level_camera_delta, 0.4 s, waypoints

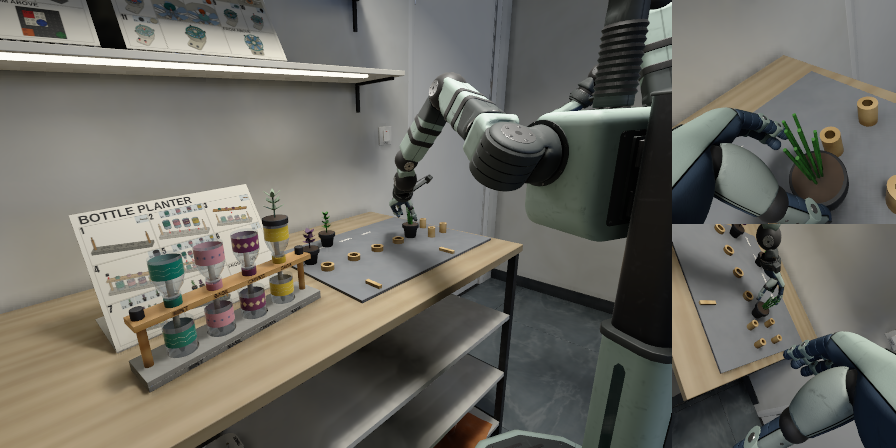R 654 86 1067, 0 100 1, -91 -1 42, 81, tips 13 -10 103, 18 89 104, 3 90 105, -11 90 102. L 235 327 1188, 39 89 22, 49 0 -87, 68, tips 13 1 105, 20 -80 106, 5 -80 105, -9 -34 55. Base. Camera 1218, -2 28 96, 100 5 0

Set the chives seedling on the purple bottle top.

R500500499500500500500 L512533506500500500489t500495500i500507500m500508500r500500500 B500500500
